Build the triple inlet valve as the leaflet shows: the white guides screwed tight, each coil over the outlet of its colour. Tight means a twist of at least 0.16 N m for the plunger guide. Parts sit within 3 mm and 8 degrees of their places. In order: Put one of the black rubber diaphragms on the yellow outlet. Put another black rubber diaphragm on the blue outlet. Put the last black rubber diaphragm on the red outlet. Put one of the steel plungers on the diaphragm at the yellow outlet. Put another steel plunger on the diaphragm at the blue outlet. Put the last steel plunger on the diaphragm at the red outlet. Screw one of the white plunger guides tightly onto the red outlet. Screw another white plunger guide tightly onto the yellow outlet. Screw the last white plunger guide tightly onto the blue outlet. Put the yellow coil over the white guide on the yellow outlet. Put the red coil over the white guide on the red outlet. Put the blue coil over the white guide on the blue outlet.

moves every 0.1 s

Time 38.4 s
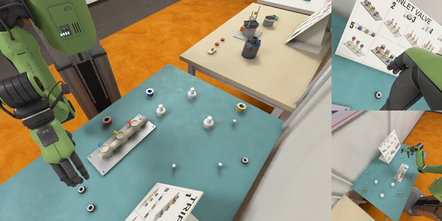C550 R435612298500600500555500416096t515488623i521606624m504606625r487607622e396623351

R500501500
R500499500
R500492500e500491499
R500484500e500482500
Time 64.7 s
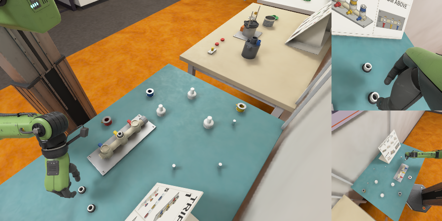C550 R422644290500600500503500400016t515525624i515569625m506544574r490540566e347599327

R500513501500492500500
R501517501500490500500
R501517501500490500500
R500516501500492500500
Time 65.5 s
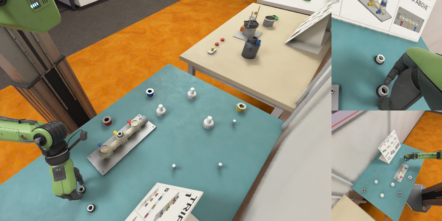C550 R422653290500600500523500403016t515525624i515569625m506544574r490540566e343600329

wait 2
Rt500504500i499495500
hold
Ri500495500
Rt500503500i501494500
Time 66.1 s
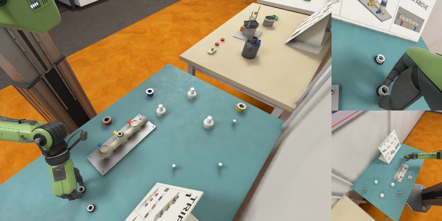C550 R422653290500600500523500403011t515529624i515565626m506544574r490540566e343600329

Rt500503500i501494500
Rt500503500i501494500
Rt500501500i500497499
Rt501505499i501494498m500500499r500500499
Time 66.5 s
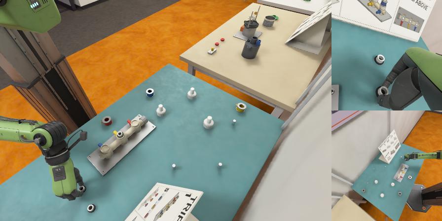C550 R422653290500600500523500403007t515530624i516560626m506544574r490540566e343600329

Rt501507498i501493497m500500497r500500497
Rt501508498i501493498
R500499501500501500500m500500497r500500497
R500494501500503500500m500500497r500500497
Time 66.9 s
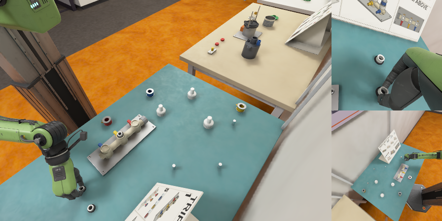C550 R422653290500600500522500403004t515532624i516558625m506544571r490540563e343600329

R504486507m500500497
R509477518500497500500m500500497r500501497
R513475527500490500500
R514478532500485500500m500500497r500501498
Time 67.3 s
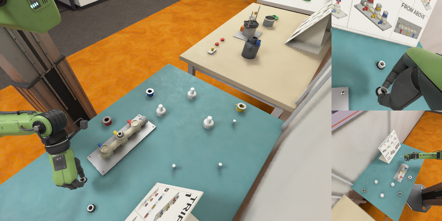C550 R426644297500600500527500404004t515532624i516558625m506544567r490541559e345600330

R515482535500482500500
R516485536500481500500
R517487535500481500500
R517489535500482500500
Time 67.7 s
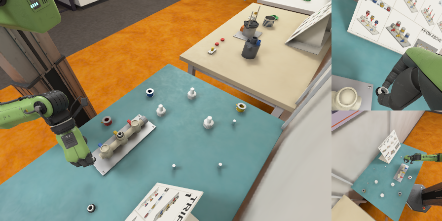C550 R432637309500600500549500413004t515532624i516558625m507544565r490542558e347605336

R515493533500483500500
R512499528500485500500
R508505519500490500500
R504510510501494500500
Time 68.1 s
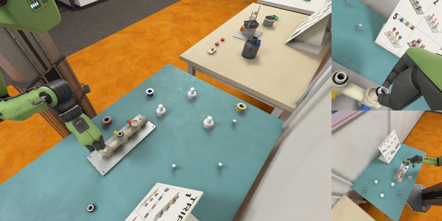C550 R438635322500600500569500428004t515532624i516558625m507544565r490542558e351609345

R501511504
hold
R500502501500500500500
hold
hold
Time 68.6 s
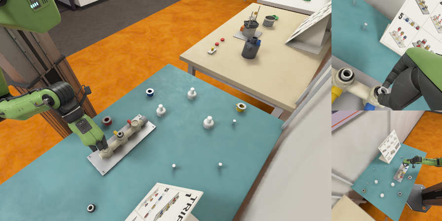C550 R439637323500600500571500430004t515532624i516558625m507544565r490542558e350610347

R500502500500499500500
R501503499499499500500
R501503499499498500500
R501503499499497500500
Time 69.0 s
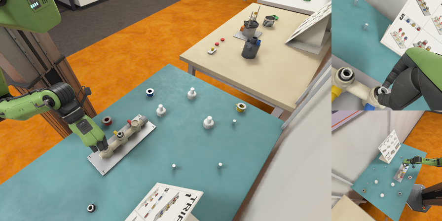C550 R439638322500600499573499431004t515532624i516558625m507544565r490542558e350610347

R501504499499498500500
R501505500499498500500
R501505500
R500504500
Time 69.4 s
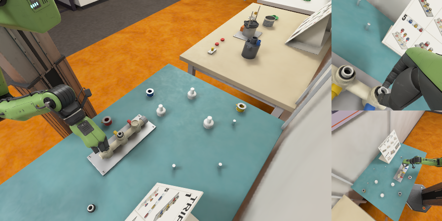C550 R439639322500600498574499433004t515532624i516558625m507544565r490542558e350610347

R500503500
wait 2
Rt500503499i500497499
Rt501500500i500499500
Rt500498500i500502500
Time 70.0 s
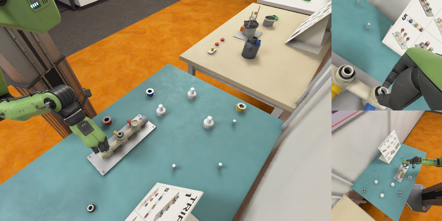C550 R439639322500600498574499433005t516531624i516558625m507544565r490542558e350610347

Rt500497500i500503500
Rt500497500i500504500
R500501501t500495500i500508500m500500502r500499502
Rt499497500i499507500m500498504r500499505
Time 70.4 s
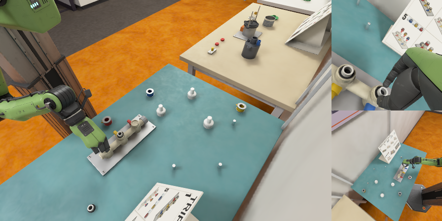C550 R439640322500600498574499433011t516527624i516563625m507544566r490541558e349610347

Rm500498504r500499506
Rm500498504r500500505
Rm500500502r500500503
R500499500m500500502
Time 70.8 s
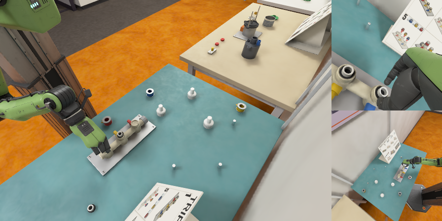C550 R439639322500600498574499433014t515526624i515568625m507542570r490540565e349610347

R500495500500502500500m500501502r500500501
R498492502501503500500
R495493505502503500500m500501502
R491496507
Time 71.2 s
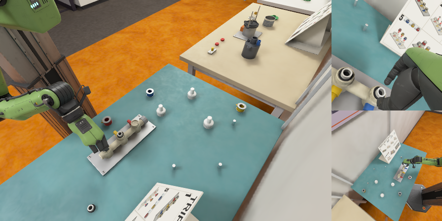C550 R438636323500600499572500431015t515526624i515568625m507543573r490540566e350610347

R489500509501499500500
R491504509500498500500m499501501
R495507506500498500500
R498507502500498500500
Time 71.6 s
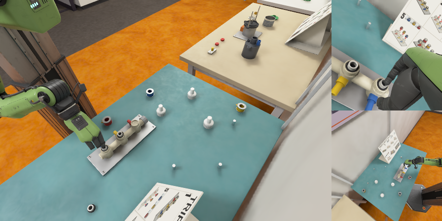C550 R435637326500600500573500432015t515526624i515568625m506543574r490541566e345609348

R500505501
hold
hold
hold
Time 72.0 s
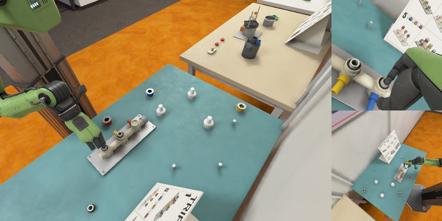C550 R435638326500600500574500433015t515526624i515568625m506544574r490541566e345609349

R500495500500501500500
R500490498500503500500
R500489489500508500500
R501491480500512500500
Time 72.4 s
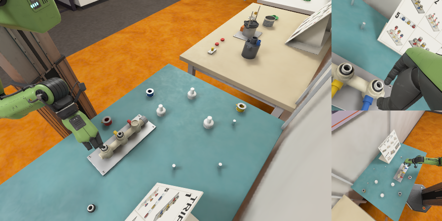C550 R435634323500600500568500427015t515526624i515568625m506544574r490541566e346609346

R502495472500515500500
R501499468500517500500
R501501466500517500500
R501503466500517500500
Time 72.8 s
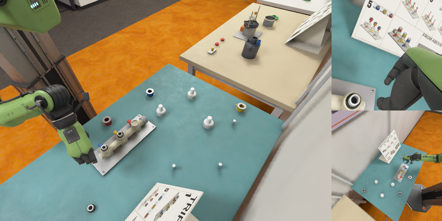C550 R435633309500600500548500412015t515526624i515568625m506544574r490541566e350606336

R501504466500518500500
R500504465500518500500
R501504465499517500500
R500505464499517500500
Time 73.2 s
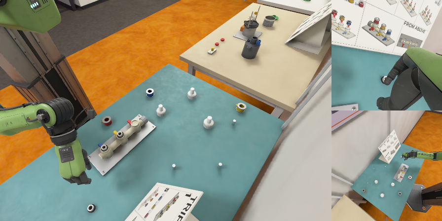C550 R435635296500600500526500403015t515526624i515568625m506544574r490541566e355603329

R500506463500518500500
R501508462500517500500
R501513465500513500500
R500516470499508500500
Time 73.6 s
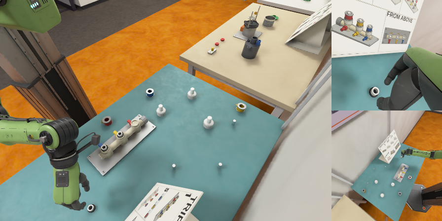C550 R435640279500600501500501400015t515526624i515568625m506544574r490541566e362600324

R499514482
R499511494500498500500
R499506500
hold
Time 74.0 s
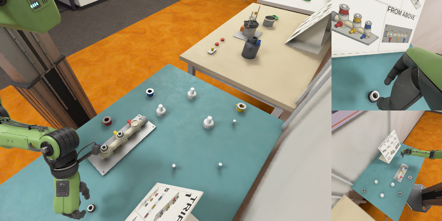C550 R434643276500600500501500400015t515526624i515568625m506544574r490541566e363600324

R500501500
hold
R500502500
R500507500500498500500
R501513500500495500500
R501518500500493500500
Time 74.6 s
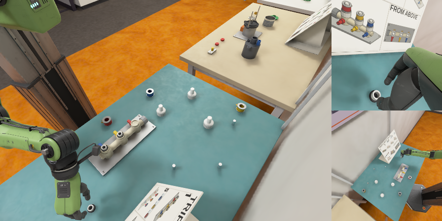C550 R434646276500600500505500400015t515526624i515568625m506544574r490541566e362600325

R501521500500492500500
R501518501500493500500
R500513501500495499500
R500507501
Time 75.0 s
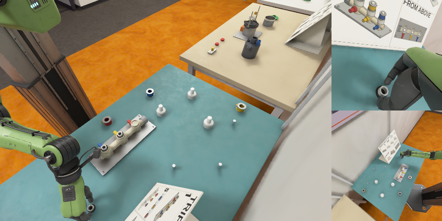C550 R435653276500600500515500401015t515526624i515568625m506544574r490541566e361601326

R500503500500499500500
hold
hold
Rt500503500i500496500
Rt500504500i500495500
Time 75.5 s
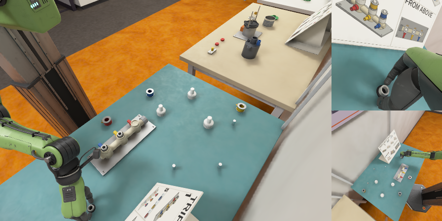C550 R434654276500600500516500401013t515527624i515567625m506544574r490541566e360601326

Ri500495500
Rt500503500i500495500
Rt500503500i500495500
Ri500499500
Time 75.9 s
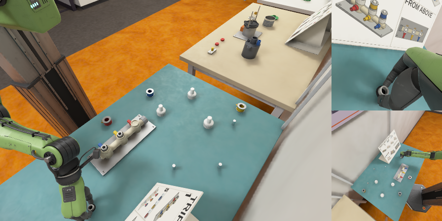C550 R435653276500600500515500401008t515530624i515562626m506544574r490541566e360601326

Ri501496499
Rt501506498i501492497m500500497r500500498
R500500501r500500497
R501495501500502500500t501506498i501493498m500500497r500500497
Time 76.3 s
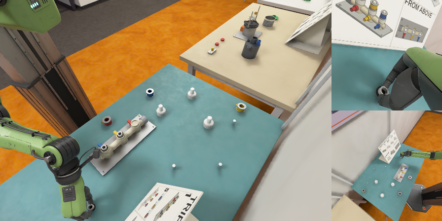C550 R434653276500600500515500401005t515531624i516559625m506544572r490541563e360601326

R502489504500503500500m500500497r500500497
R506483516500498500500m500500497r500500497
R510480529500490500500m500500497r500500497
R512483537500485500500
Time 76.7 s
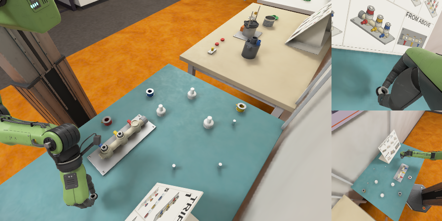C550 R438645284500600500523500403004t515532623i516558625m506544568r490541560e360602327

R513488539500482500500m500500497r500501498
R514491540500481501500
R515492540500481500500t500505499m500500497r500501498
R515492541501481500500
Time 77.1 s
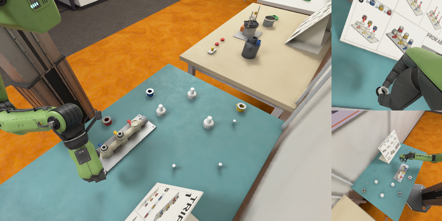C550 R444640301500600500549500413004t515532623i516558625m506544565r490542558e359606334

R514492542500481500500
R515492542500481500500
R515492543501482500500
R515492544501481500500
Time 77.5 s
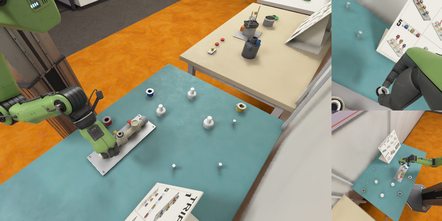C550 R451636318500600500572500431004t515532624i516558625m506544564r490542557e363611345

R515492543500481500500
R515492543500481500500
R515492544501481500500
R515494544501481500500
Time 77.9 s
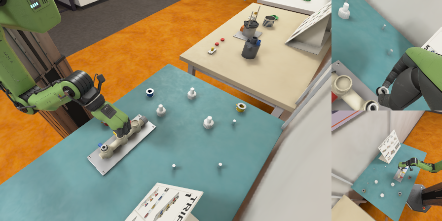C550 R458632336500600500589500454004t515532624i516558625m506544564r490542557e370615359

R514498542500482500500
R513505537500484500500
R510513530500487500500
R506516518500493500500
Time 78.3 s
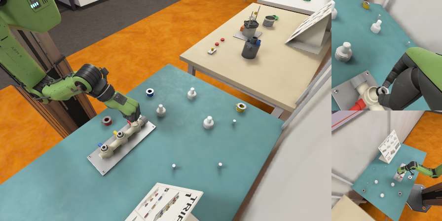C550 R463635350500600499597500475004t515532624i516558625m506544564r490542557e376616373

R502515507
R500509502
R499504501500500500500
hold
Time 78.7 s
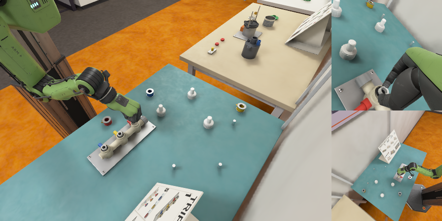C550 R464637351500600500597500476004t515532624i516558625m506544564r490542557e375616375

hold
hold
R501501499
R502502498500501499500
R502503498
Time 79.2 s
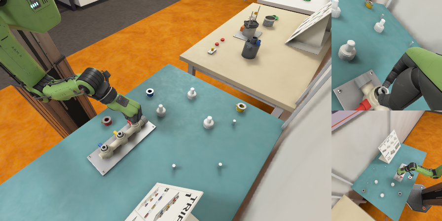C550 R464638351501600500597499475004t515532624i516558625m506544564r490542557e375616375

R502504498
R501504499
R501505499
R500505500
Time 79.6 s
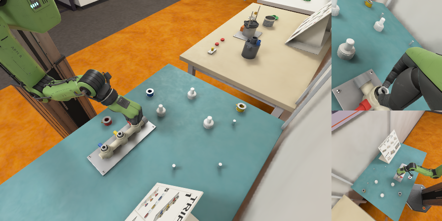C550 R465639350501600499597499475004t515532624i516558625m506544564r490542557e375616375

R500504500
hold
hold
R500501500
hold
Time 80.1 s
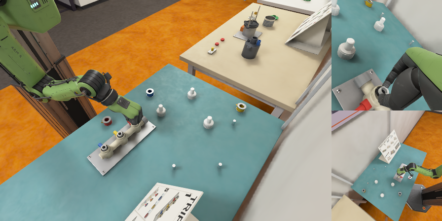C550 R465639350501600499597499475004t515532624i516558625m506544564r490542557e375616375

hold
hold
Rt501503499i500497499
Rt500501500i500499500
Rt500499500i500501500
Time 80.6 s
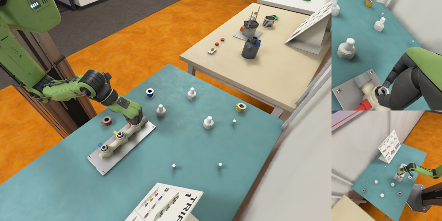C550 R465639350501600499597499475004t515532624i516558625m506544564r490542557e375616375

Rt500497500i500503500
Rt500496500i500504500
Rt500495500i499506500m500500502r500500501
Rt500497500i499506500r500499505
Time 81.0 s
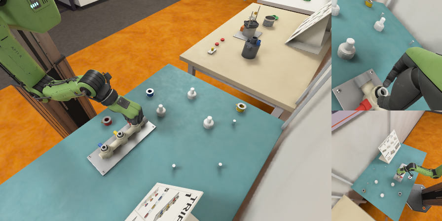C550 R465639350501600499597499475011t515527624i516563625m506544565r490542557e375616375

Rm500497504r500499505
R500500500i500503500m500497505r500499506
R500496500r500499504
R498493500m500500502
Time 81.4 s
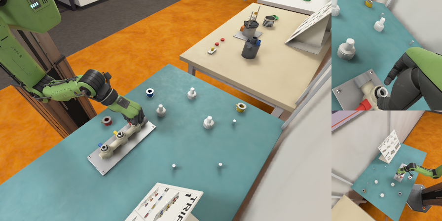C550 R465638350501600499597499475014t514526624i515568625m506541570r490540564e375616375

R493493502m500501502r500500502
R489496503501500501500t501499501
R487499504
R489503503500500500500m500501502
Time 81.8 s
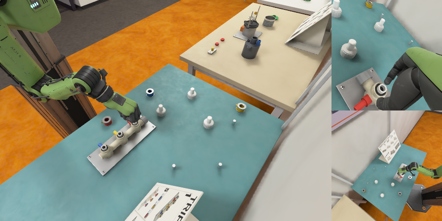C550 R461636352500600500597500474015t515525624i515569625m506542572r490540566e372616376

R493507502
R497507501
Rm500501501
hold
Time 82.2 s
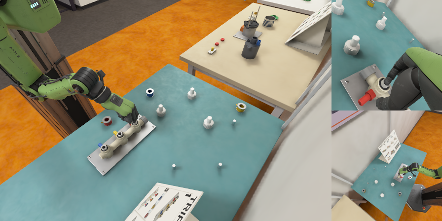C550 R459638352500600500597500475016t515525625i515569625m506543574r490540566e369616377

hold
R500495499t500502499i500501500
R503489497500501500500t500506499i500497500m500500499r500500499
R513487489500503500500t500502500i500498500m500500501r500500499
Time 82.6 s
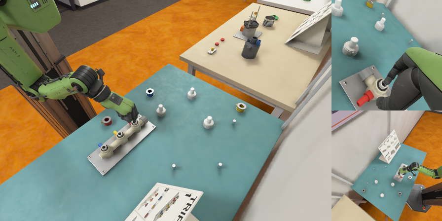C550 R459635352500600500597500474014t515527624i516569625m506543574r490540566e371616376

R523489479500506500500t500502500m500501500
R532493470500508500500t500506499i500495499m500500498r500500498
R537498466500509500500t500501500i500499500m499500500r500500501
R539501464500509500500t500504499i500496499m500500499r500500499
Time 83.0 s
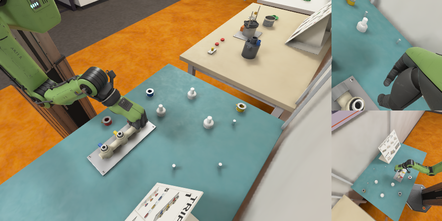C550 R471632339500600500593500464007t515532624i516565625m506543573r490540565e384614365

R538502464500509500500t499496501i499502501m500500502r500500501
R538502464500508500500r500500501
R538503463499507499500t500496501
R538505463499506499500
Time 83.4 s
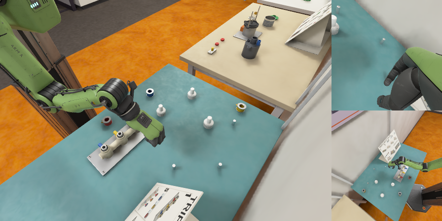C550 R488633323500600500588500452012t515528625i515567626m506543574r490540566e399607353

R537507464500506499500
R532510469500504499500
R525513476499503499500
R514514486
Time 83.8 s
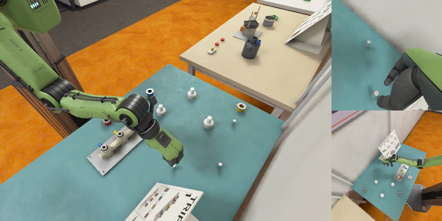C550 R501637309500600500584500446012t515528625i515567626m506543574r490540566e412597346

R504513495
R500509499
R500504500500500500500
R500502500
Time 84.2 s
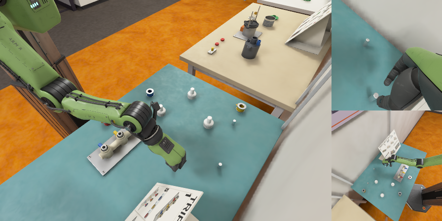C550 R502640308500600500584500446012t515528625i515567626m506543574r490540566e413596346

hold
R500502500
R500507500
R501513500500499500500
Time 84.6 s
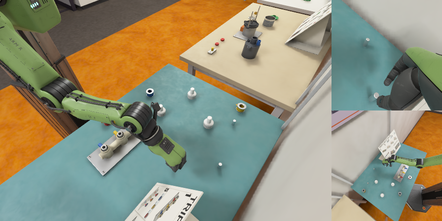C550 R502641308500600500584500446012t515528625i515567626m506543574r490540566e413596346

R501518501
R501520501500499500500
R500518500
R500512500
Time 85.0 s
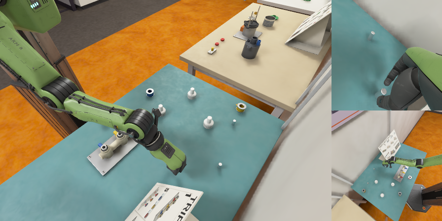C550 R503649308500600500585500447012t515528625i515567626m506543574r490540566e413596346

R500507500
hold
hold
hold
Rt500506500i501494500
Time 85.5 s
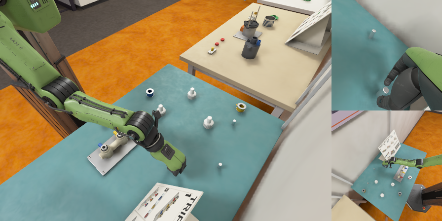C550 R503650308500600500585500447012t515528625i515567626m506543574r490540566e413596346

hold
Rt500506500i501494500
Rt500505500i500494500
Rt500505500i500494500
